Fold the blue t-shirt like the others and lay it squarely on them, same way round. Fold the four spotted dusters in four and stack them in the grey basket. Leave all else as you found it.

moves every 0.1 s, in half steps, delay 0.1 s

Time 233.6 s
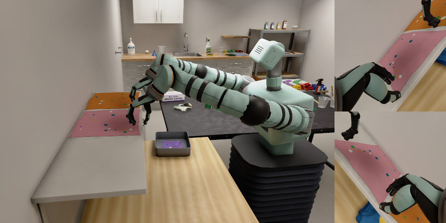C522 R470586489495600499403495478028t513519605i518559605m503559605e542564549 L475586438495600500600505501028t512481604i518441605m503441605e567562409

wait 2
R504498502
hold
R503498503 L501498502
R500500503 L498500501
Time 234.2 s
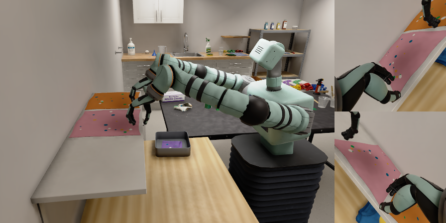C522 R469586490495600499403495478028t513519605i518559605m503559605e542565549 L475586438495600500600505501028t512481604i518441605m503441605e567563410

R494506500 L493504498
R489510496 L489510494
R487514498 L488514492
R490518498 L490518495
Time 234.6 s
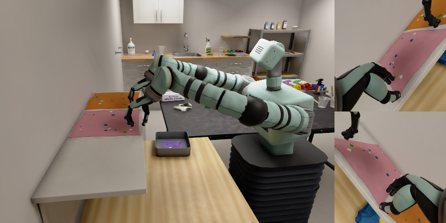C522 R467589489495600499403495478028t513519605i518559605m503559605e543566545 L472589437495600500600505501028t512481604i518441605m503441605e565564411

R493520501 L493520498
R497522503 L496520498
R500520503 L500518500
R503512503 L501512502
